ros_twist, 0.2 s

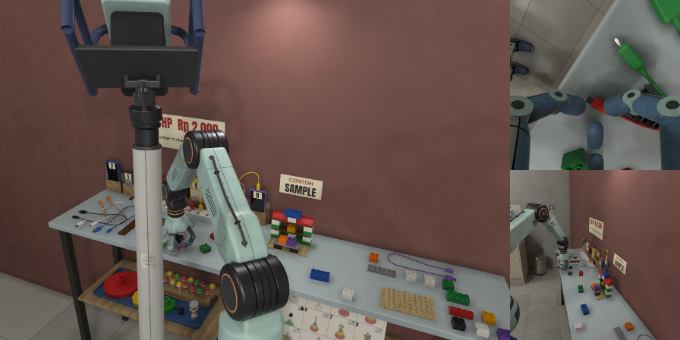R 448 344 12, 4 0 -100, 99 -11 4, 22, tips 0 -19 133, 16 10 133, -17 10 132. Base. Camera -644 -75 829, 91 12 -39, 14 -99 4

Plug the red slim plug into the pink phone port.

twist: {linear: {x: 0.022, y: 0.015, z: -0.001}, angular: {x: 0.00, y: 0.00, z: 0.00}}
gripper: {position: 0.022}
thumb: {thumb_x: 0.000, thumb_y: 0.000, thumb_z: 0.000}
index: {index_x: 0.000, index_y: 0.000, index_z: 0.000}
middle: {middle_x: 0.000, middle_y: 0.000, middle_z: 0.000}
cmd_vel: {linear: {x: 0.000, y: 0.000}, angular: {z: 0.00}}
